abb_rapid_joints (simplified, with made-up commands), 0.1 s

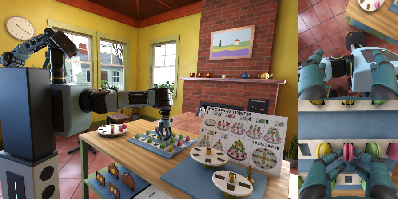R joints 102 66 -120 83 -83 72 -54, 494 -429 37, 0 0 -100, -36 -93 0, 18, tips 19 -17 130, 19 17 131, -19 12 129, -19 -12 129. L joints 170 53 -98 115 -19 115 -13, 180 181 453, 0 0 -100, 0 -100 0, 112, tips 19 66 131, 19 -66 131, -19 -66 131, -19 66 131. Torso joints 627. Base. Camera -514 -678 451, 93 34 -14, 35 -94 3
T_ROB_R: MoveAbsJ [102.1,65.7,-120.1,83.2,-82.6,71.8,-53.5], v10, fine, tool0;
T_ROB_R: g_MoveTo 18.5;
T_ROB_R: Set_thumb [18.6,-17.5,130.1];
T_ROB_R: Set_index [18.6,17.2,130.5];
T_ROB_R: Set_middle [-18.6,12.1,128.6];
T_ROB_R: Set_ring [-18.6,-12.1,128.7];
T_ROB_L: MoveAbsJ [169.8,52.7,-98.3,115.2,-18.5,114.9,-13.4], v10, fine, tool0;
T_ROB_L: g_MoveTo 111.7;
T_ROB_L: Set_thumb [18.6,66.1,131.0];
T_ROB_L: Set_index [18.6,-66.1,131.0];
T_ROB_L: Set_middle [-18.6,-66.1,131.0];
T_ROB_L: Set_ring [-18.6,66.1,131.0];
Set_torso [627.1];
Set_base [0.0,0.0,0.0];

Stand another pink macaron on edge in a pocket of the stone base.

T_ROB_R: MoveAbsJ [105.8,67.1,-118.6,85.4,-82.8,76.6,-52.6], v150, fine, tool0;
T_ROB_R: g_MoveTo 3.8;
T_ROB_R: Set_thumb [18.6,-12.9,129.4];
T_ROB_R: Set_index [18.6,10.3,128.2];
T_ROB_R: Set_middle [-18.6,10.4,127.9];
T_ROB_R: Set_ring [-18.6,-10.4,127.9];
T_ROB_L: MoveAbsJ [169.8,52.7,-98.3,115.2,-18.5,114.9,-13.3], v10, fine, tool0;
Set_base [-0.1,0.0,0.0];
